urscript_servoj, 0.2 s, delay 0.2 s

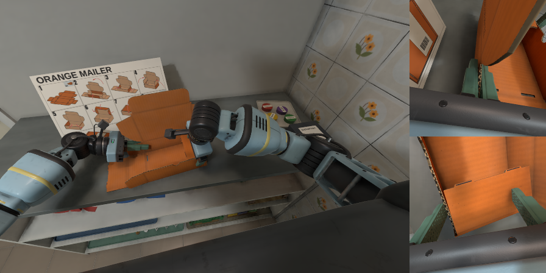R joints 78 22 -65 107 47 -96 152, 497 -49 62, 32 12 -94, 93 13 34, 99. L joints 69 37 -57 70 -51 60 -84, 569 132 40, 7 -94 -33, -100 -9 3, 3. Torso joints 454. Base. Head -12 48. Camera 161 -16 507, 65 -14 -75, -21 -98 0
servoj([1.3699, 0.3816, -1.1277, 1.8713, 0.8283, -1.6813, 2.6547]) # right
rq_move(26) # right
servoj([1.2083, 0.6504, -0.9874, 1.2300, -0.8871, 1.0475, -1.4666]) # left
rq_move(249) # left
set_torso([0.454])
set_base([0.000, 0.000, 0.0000])
set_head([-0.2072, 0.8430])

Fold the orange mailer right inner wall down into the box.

servoj([1.3921, 0.3471, -1.1317, 1.7535, 0.9523, -1.7313, 2.5550]) # right
rq_move(1) # right
servoj([1.2171, 0.6416, -0.9953, 1.2251, -0.8894, 1.0684, -1.4669]) # left
rq_move(252) # left
set_base([0.000, 0.000, -0.0001])
